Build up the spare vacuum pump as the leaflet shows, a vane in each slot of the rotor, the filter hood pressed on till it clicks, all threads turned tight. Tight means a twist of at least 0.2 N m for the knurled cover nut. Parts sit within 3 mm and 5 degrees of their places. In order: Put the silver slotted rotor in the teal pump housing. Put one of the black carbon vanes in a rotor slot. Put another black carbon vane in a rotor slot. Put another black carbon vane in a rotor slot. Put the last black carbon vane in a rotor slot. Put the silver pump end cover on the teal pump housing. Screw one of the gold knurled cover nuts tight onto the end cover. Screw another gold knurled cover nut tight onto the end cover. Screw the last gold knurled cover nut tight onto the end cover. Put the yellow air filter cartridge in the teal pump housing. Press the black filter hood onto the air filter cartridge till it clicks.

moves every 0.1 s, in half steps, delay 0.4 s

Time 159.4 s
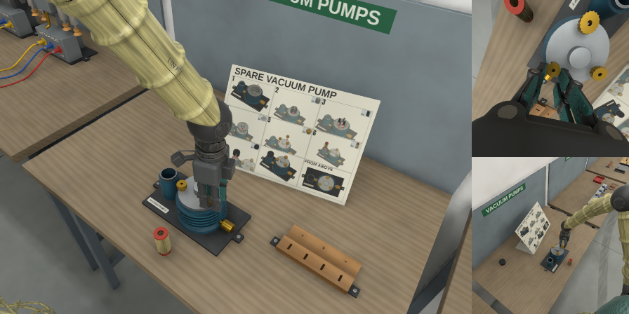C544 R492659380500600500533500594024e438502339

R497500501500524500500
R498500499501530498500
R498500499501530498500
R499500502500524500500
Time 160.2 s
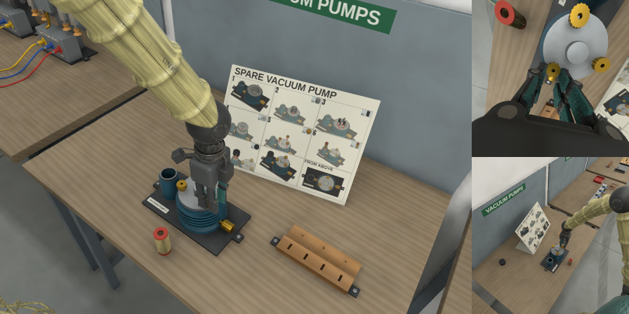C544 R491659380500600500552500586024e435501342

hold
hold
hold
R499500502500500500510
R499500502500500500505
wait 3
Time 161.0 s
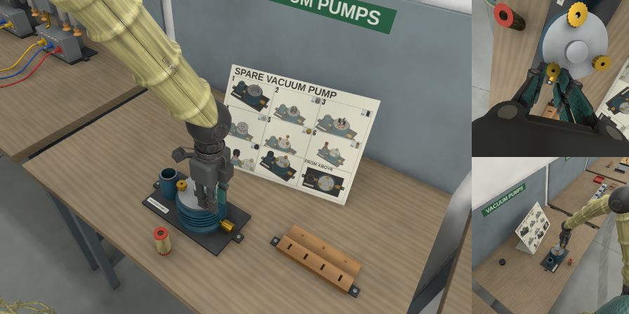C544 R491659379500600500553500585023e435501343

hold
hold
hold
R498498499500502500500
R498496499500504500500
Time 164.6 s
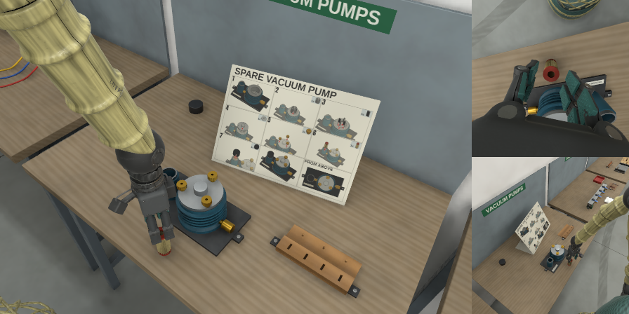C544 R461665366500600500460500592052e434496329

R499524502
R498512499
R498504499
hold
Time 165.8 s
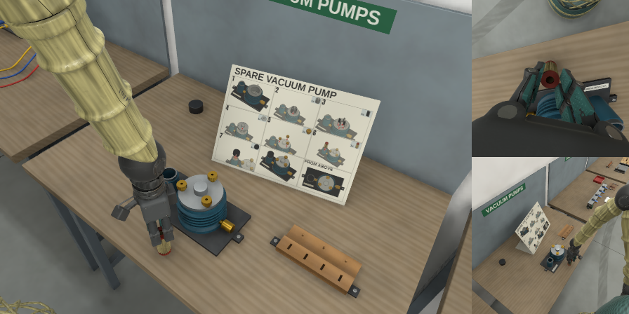C544 R460672366500600500460500592031e437500335

R499460502
R499430509
R498408521
R501402542
R503408560e461474457
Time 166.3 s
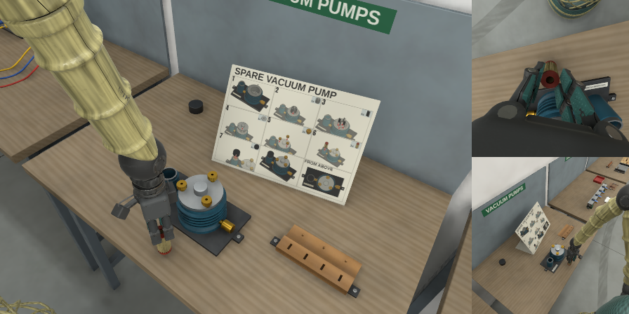C544 R461670367500600500460500592031e437499334

R505420578e475484480
R505432590e482494505
R502448600e490502529
R503462606
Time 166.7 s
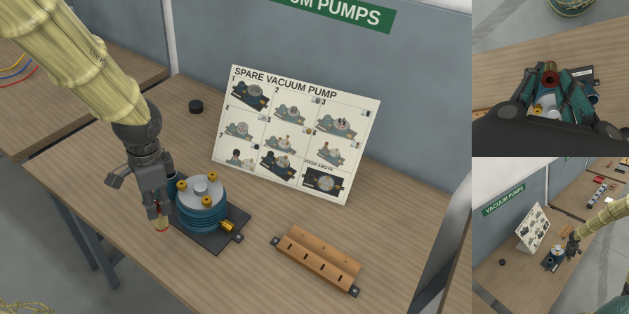C544 R461650373500600500460500592031e427490322

R505484607
R505508600
R502532572
R500542539
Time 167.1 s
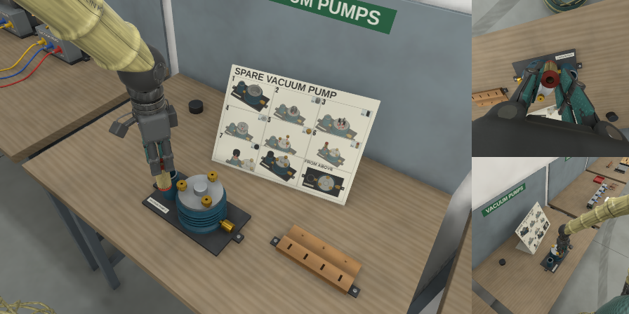C544 R462637390500600499460501592031e422488322

R500534514
R501520503
R498510499
R498506499
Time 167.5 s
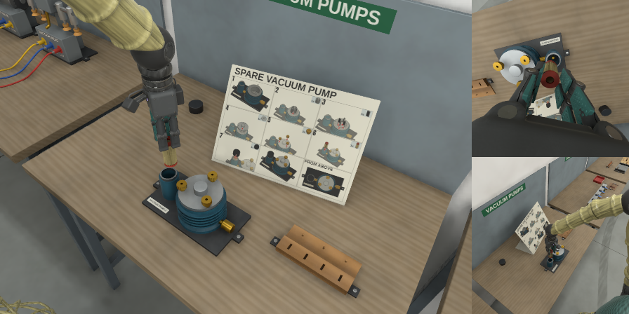C544 R463639411500600499460501592031e423493337

hold
hold
hold
hold
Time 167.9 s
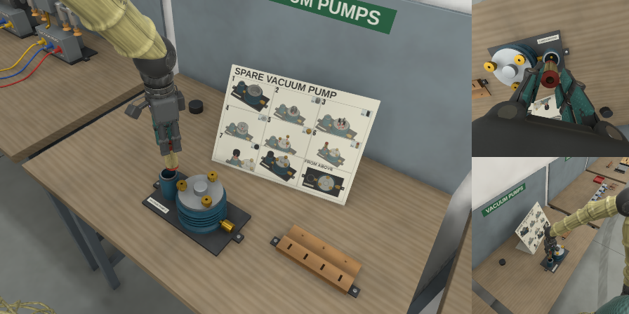C544 R463643412500600500460500592031e425496341

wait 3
R489508495
R480518491
R484532492
R492540497
R498546499
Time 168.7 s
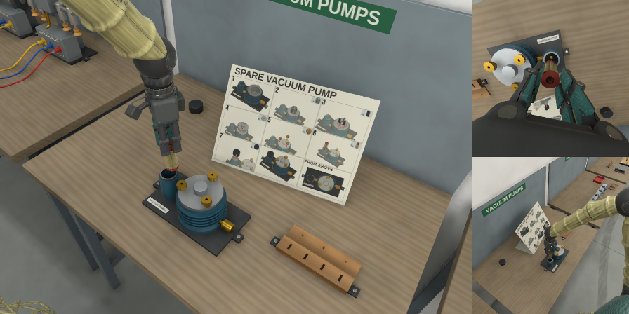C544 R463643412500600500460500592031e425496341

R500544500e520520523
R498536499
R498528499
R498516499
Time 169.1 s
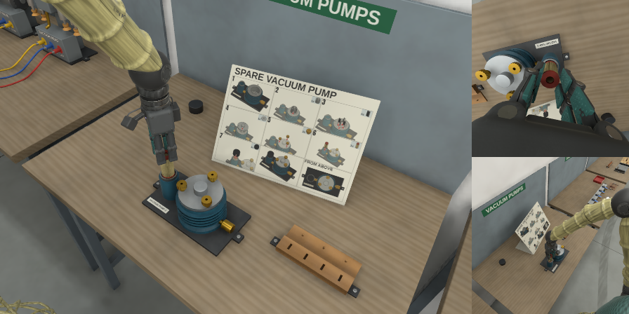C544 R460651411500600500460500592031e425497345

hold
R500498500
hold
R500500500
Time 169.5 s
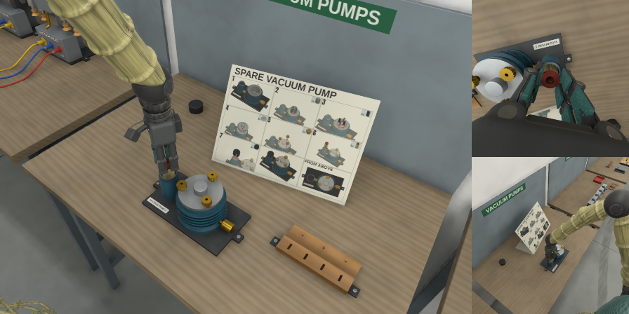C544 R460659410500600500460500592031e429501350

R500504500
R500508500
R499510502
R499512502
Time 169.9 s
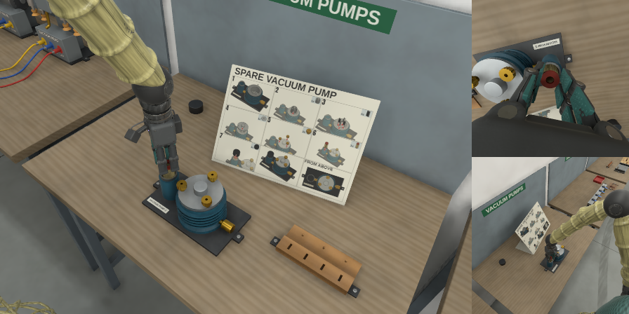C544 R460659410500600500460500592031e429502350

R498512499
R498510499
R500510500
R500510500
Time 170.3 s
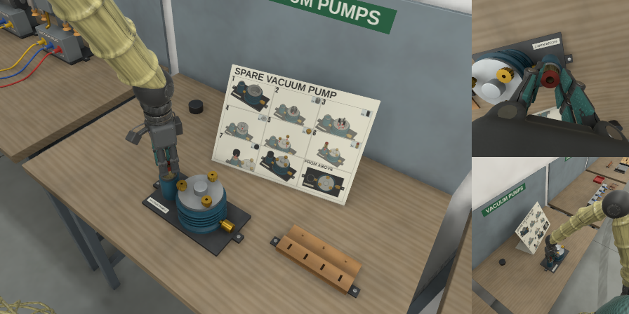C544 R460660411500600500460500592031e429502351

R500510500
R500510500
hold
R500500500
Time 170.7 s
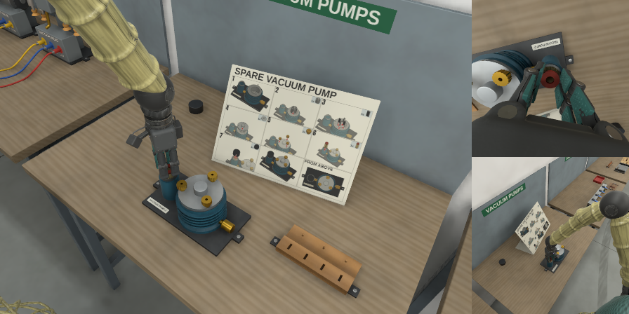C544 R460663410500600500460500592031e430504353

hold
hold
hold
hold
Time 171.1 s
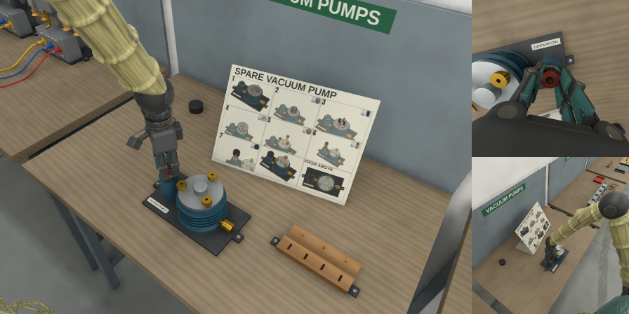C544 R460664410500600500460500592031e431504354

hold
R498500499500500500511
hold
hold
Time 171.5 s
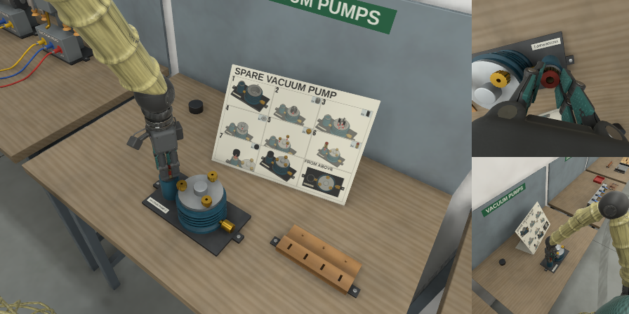C544 R460664410500600500460500592031e431504354

R499498502
hold
hold
R500500500
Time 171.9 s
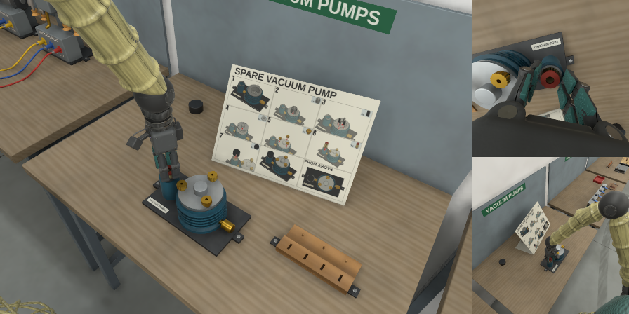C544 R460664410500600500460500592042e431504354

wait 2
R500484500
R499468504500500500532
R500456529
R501454559
R505466585
R507482601
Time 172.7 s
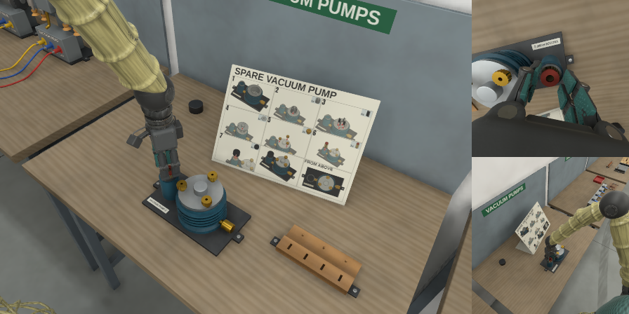C544 R460663410500600500460500592042e430504353

R508492607
R508496607
R506500605e508542556
R506506605
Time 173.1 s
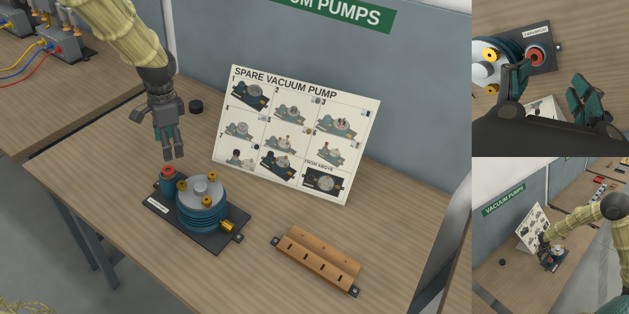C544 R461653424500600500460500592074e427503354

R507510604
R507510604
R506512605
R506514605
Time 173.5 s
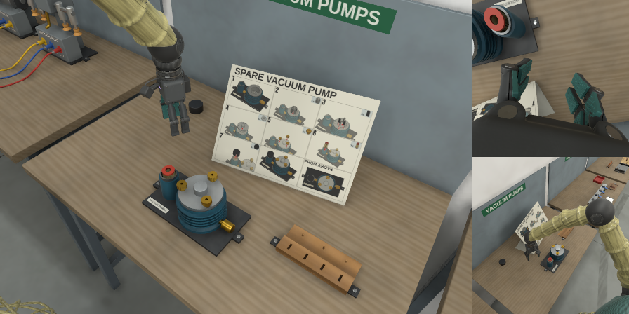C544 R463653448500600499461501592074e427511367

R507520604
R506522603
R506526603
R507532601503498499500
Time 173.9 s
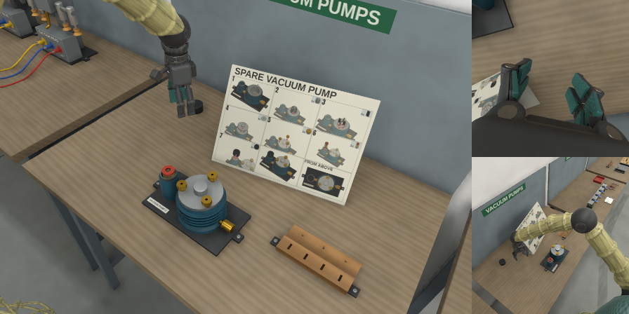C544 R465655470500600499461501592074e427523381

R507542597
R507550589
R505558571
R503560550
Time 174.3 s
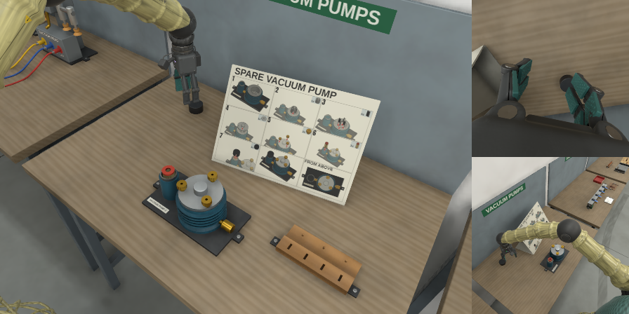C544 R466660493500600499461501592074e427540395

R501546527
R502530511
R502514501
hold
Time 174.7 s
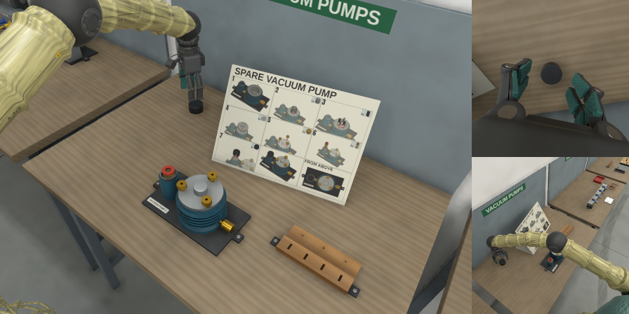C544 R468669509500600499460501592074e427563408

hold
hold
hold
hold
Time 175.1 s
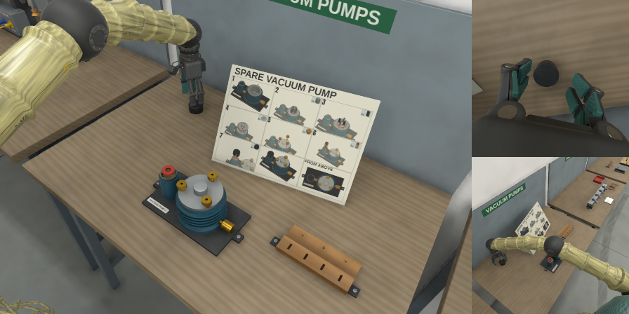C544 R468677513500600500460500592074e427571411

hold
R507510497
R513522495
R512532493
R507534497
R501528498
R500522500
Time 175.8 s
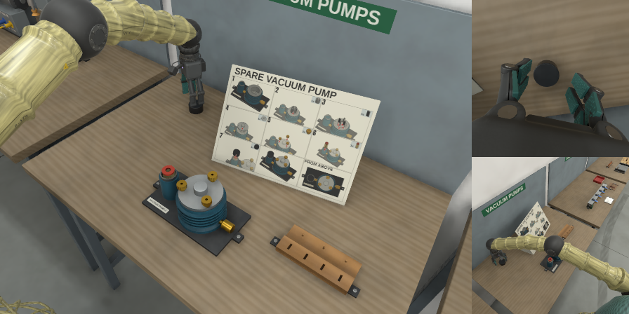C544 R468678513500600500460500592074e427571411

R500512500
hold
hold
R498498499500500500460
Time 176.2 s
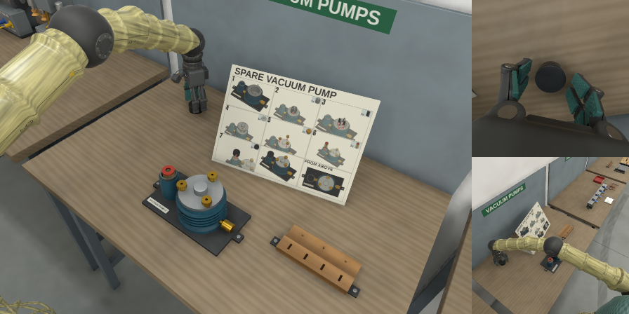C544 R470684512500600500460500592074e429576411

R498500499500500500460
R500500500500500500460
R500498500500500500460
R500500500500500500490
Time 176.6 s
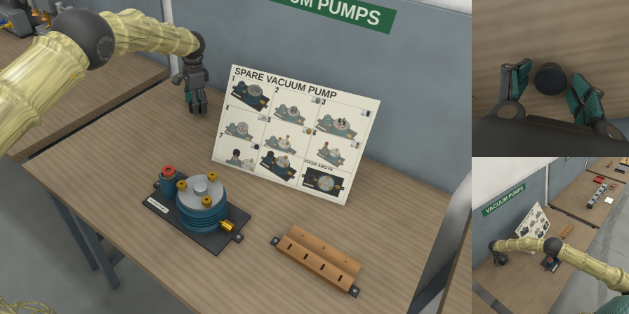C544 R470686512500600500460500592074e429577411

R500500500500500500490
R500500500500500500490
hold
R498498499
hold
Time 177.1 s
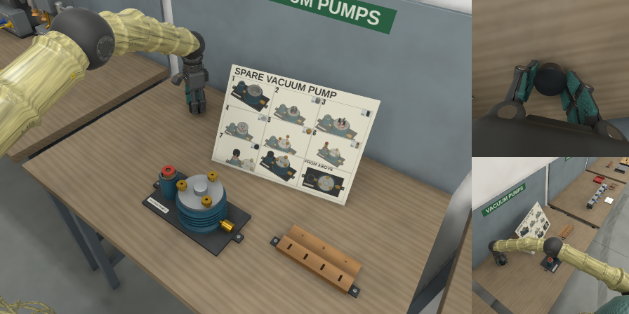C544 R470686512500600500460500592051e429577411

hold
R500500500
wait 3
R500482500e507490493
R499462497
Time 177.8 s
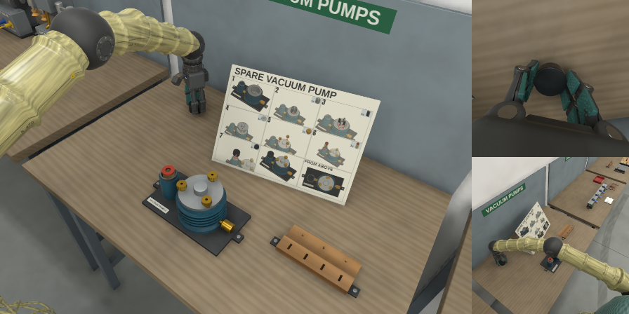C544 R470686512500600500460500592051e429577411

R500434486
R497416472
R497412450
R496422427
R497434411
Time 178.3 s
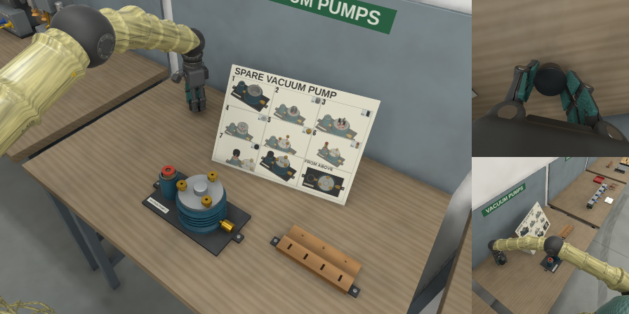C544 R470682511500600500460500592051e430574410

R496446403
R496458398
R496464396
R498472392497502501500
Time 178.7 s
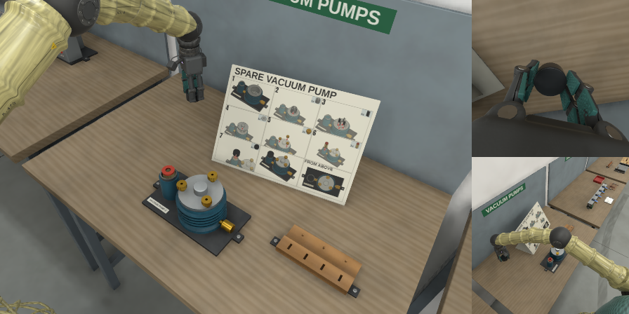C544 R470665501501600501460500592051e429553402

R496476391
R494482390e506436430
R494486390
R497490390
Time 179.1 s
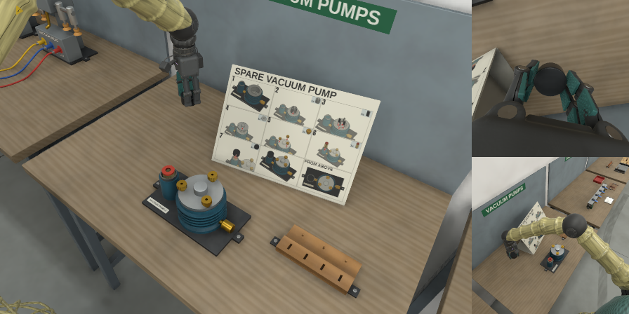C544 R468655480500600501460499592051e429531387

R497492390
R494496390
R494500390
R496508391
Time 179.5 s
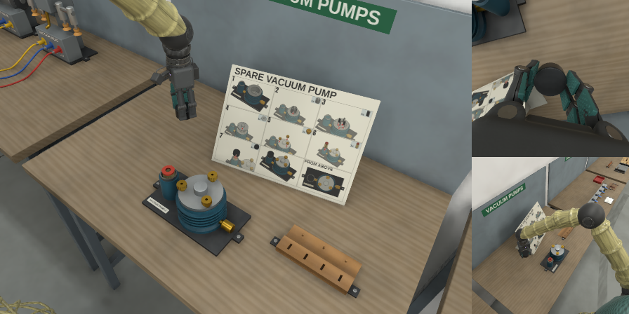C544 R467651456500600501460499592051e429516372

R494514397
R495522417
R499526441e511496481
R498526467e513504495
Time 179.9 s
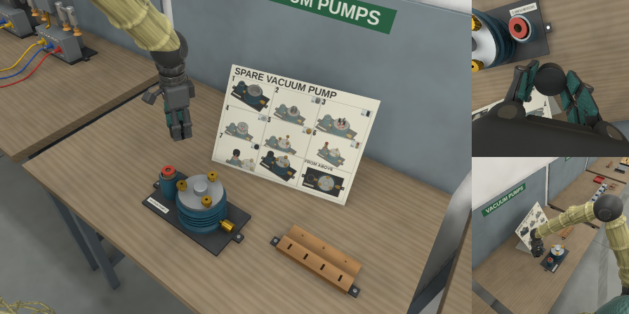C544 R466650433500600501460499592051e429506358

R499518487
R499510497
hold
R500502500
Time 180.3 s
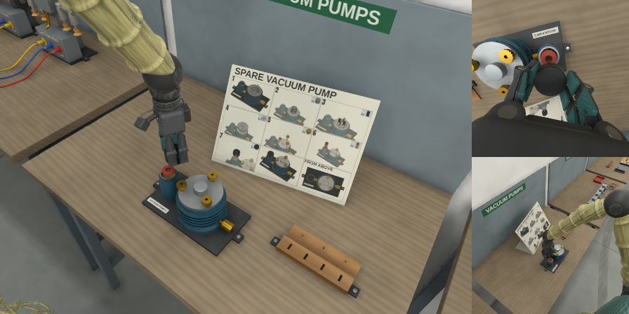C544 R465655414500600500460500592051e430502349

hold
hold
hold
hold
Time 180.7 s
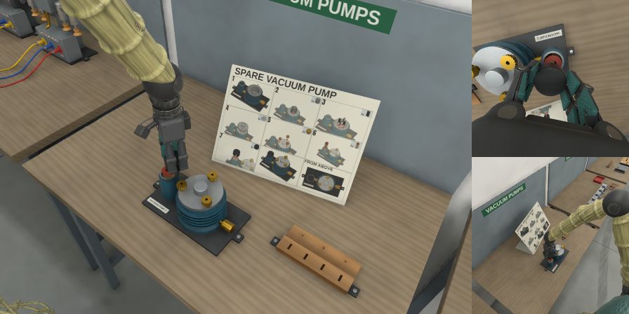C544 R465657413500600500460500592051e432503350

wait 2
R497500501
R492500497
R491502496
R491502496
R489504495
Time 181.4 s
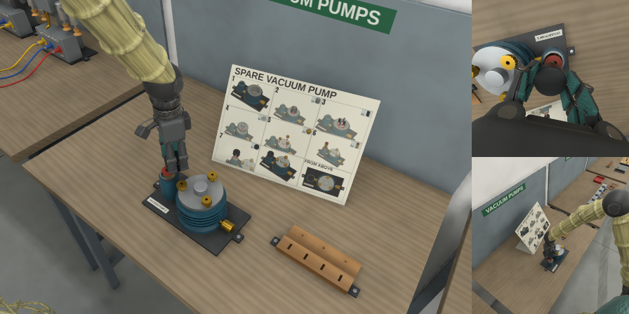C544 R465658412500600500460500592051e432503350

R489504495
R491502496
R491502496
R491502496
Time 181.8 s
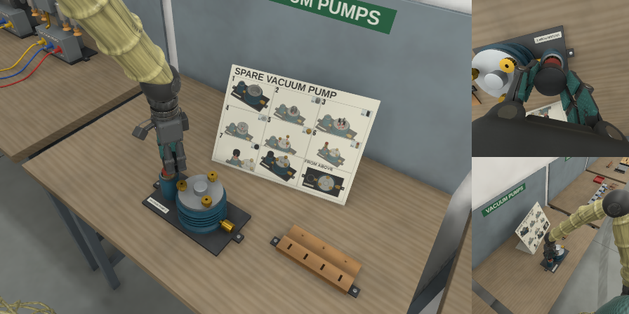C544 R463658412500600500460500592051e431503350

R491502496
R492504497
R496508499
R498510499
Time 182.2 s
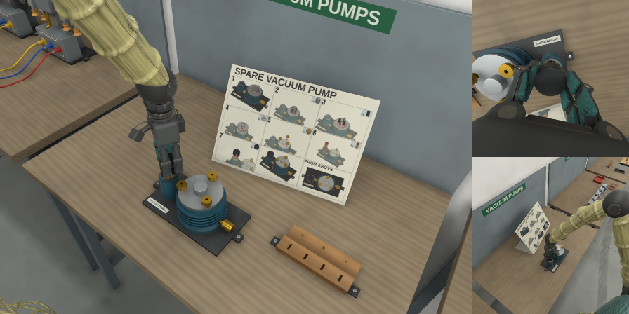C544 R461659411500600500460500592051e430502351

R500510500
R500510500
R498510499
R498510499
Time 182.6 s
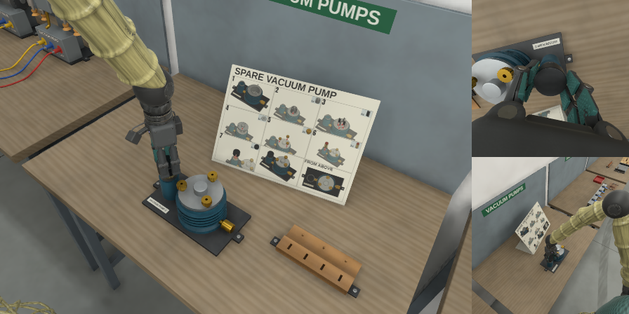C544 R460660410500600500460500592051e429502351

R500508500
R499508502
R499510502
R500508500
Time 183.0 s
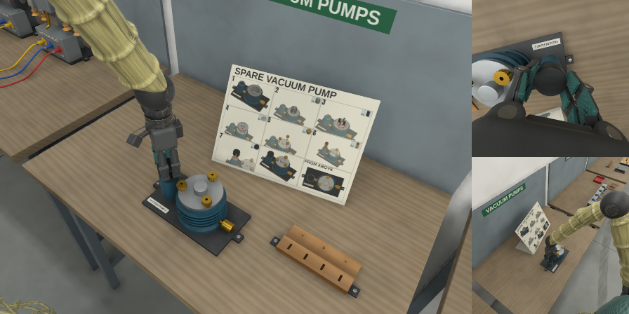C544 R460662410500600500460500592051e430503353

R500504500
hold
hold
R499506502
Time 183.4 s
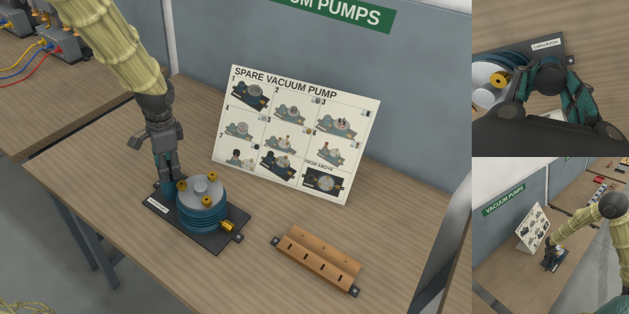C544 R460665410500600500460500592051e431505354

R499510502
R500514500
R500518500
R500522500
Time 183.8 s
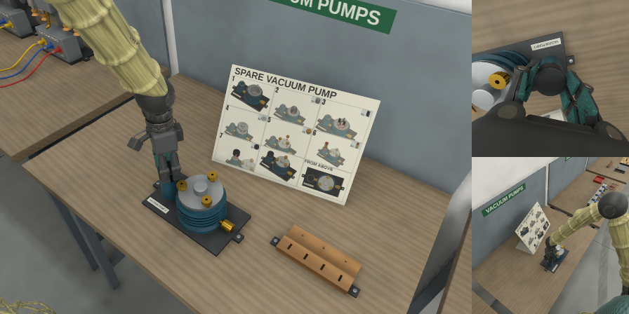C544 R460665410500600500460500592051e431505354

R499524502
R499528502
R499532502
hold
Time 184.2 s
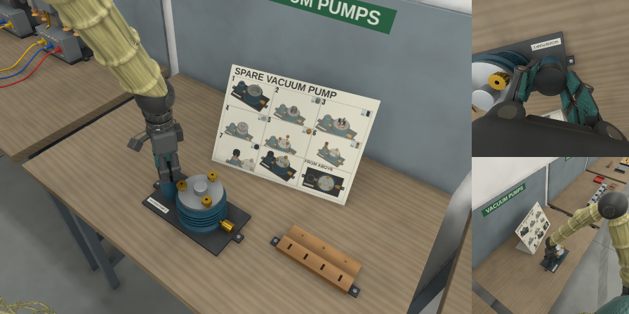C544 R460665410500600500460500592051e431505355

hold
hold
R499522502
R499514502
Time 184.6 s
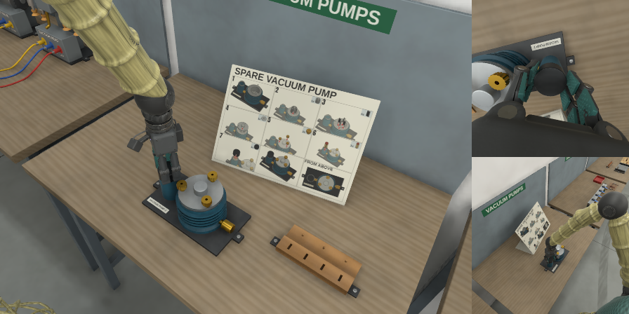C544 R460665410500600500461500592051e431505355

R499506502
R499498502
R499496502
hold
hold
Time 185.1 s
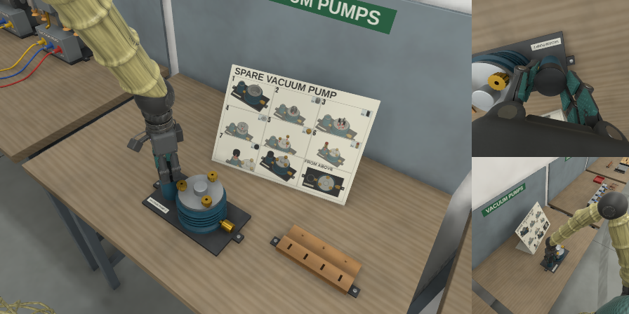C544 R460665410500600500461500592051e431505355

R498498499500500500500
hold
hold
hold
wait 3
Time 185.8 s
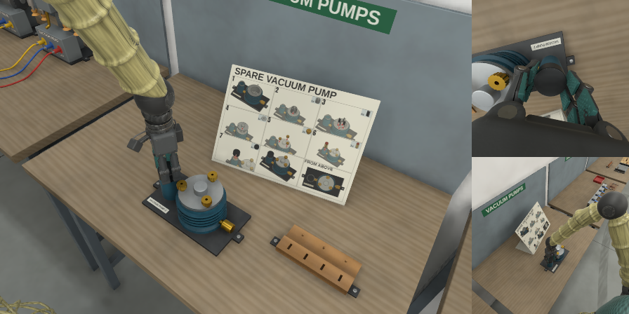C544 R460665410500600500461500592051e430505355

hold
R498498499500500500517
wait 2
R500500500
R502498501
R501480503
R499458502
R497428501
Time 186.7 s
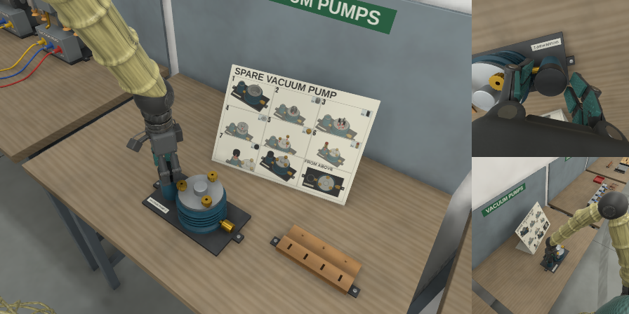C544 R460665410500600500461500592068e430505355

R498408499
R500406500
R500420500
R499446502
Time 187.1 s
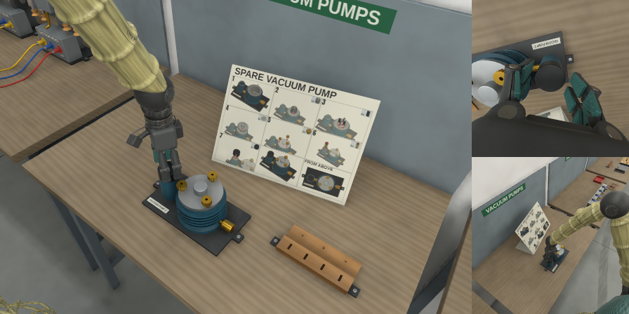C544 R460661410500600500461500592068e429502352

R499468502
hold
R500496500
R500500500
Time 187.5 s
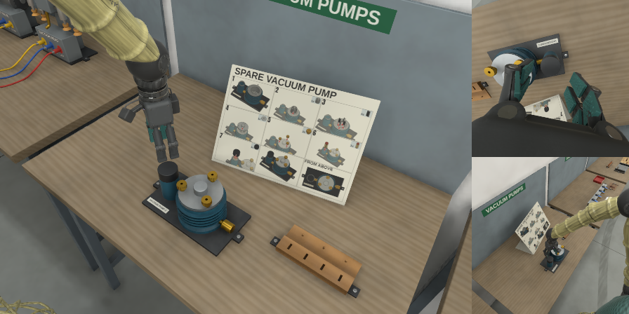C544 R460642410500600501461500592068e422494340

hold
hold
hold
hold
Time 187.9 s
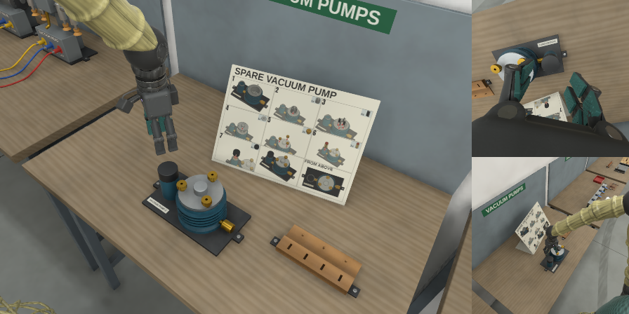C544 R460637410500600500461500592068e420492338

hold
hold
hold
hold
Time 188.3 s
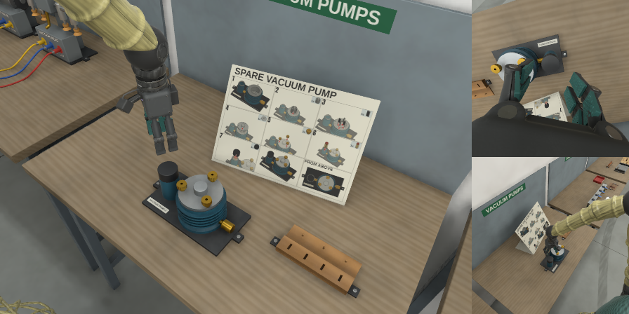C544 R460637410500600500461500592068e420492338

hold
hold
hold
hold
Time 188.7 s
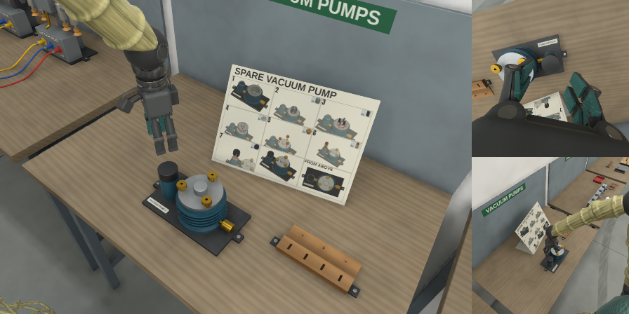C544 R460637410500600500461500592068e420492338

done
